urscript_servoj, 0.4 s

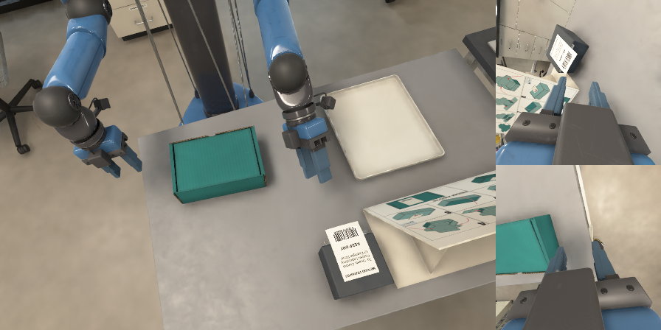R joints 5 2 103 9 -98 -2, 478 -215 133, 14 14 -98, -1 -99 -14, 47. L joints -5 1 95 -13 -50 -57, 604 213 148, 73 12 -67, -60 -36 -71, 43. Torso joints 798. Base. Camera 862 73 805, -43 0 -90, 19 98 -10
servoj([0.0800, 0.0409, 1.8041, 0.1486, -1.7135, -0.0271]) # right
rq_move(128) # right
servoj([-0.0793, 0.0150, 1.6663, -0.2297, -0.8767, -0.9973]) # left
rq_move(139) # left
set_torso([0.798])
set_base([0.000, 0.000, 0.0000])

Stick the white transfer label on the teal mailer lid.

servoj([0.0797, 0.0417, 1.8027, 0.1483, -1.7136, -0.0269]) # right
servoj([0.0114, 0.0712, 1.4704, -0.1095, -0.5742, -1.3729]) # left
set_base([0.000, 0.000, 0.0003])
